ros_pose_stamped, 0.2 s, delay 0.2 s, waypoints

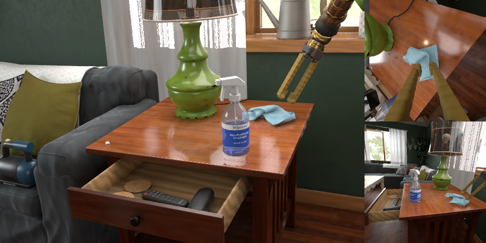R 960 557 721, -23 44 -87, 51 -71 -49, 28. Camera -645 274 1188, 85 41 -33, 41 -91 -7
pose: {position: {x: 0.9601, y: 0.5571, z: 0.7212}, orientation: {x: -0.923, y: -0.288, z: 0.046, w: 0.250}}
gripper: {position: 0.0282}

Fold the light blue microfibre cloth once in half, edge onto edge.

pose: {position: {x: 0.9107, y: 0.5690, z: 0.7372}, orientation: {x: -0.880, y: -0.460, z: 0.010, w: 0.120}}
gripper: {position: 0.0295}
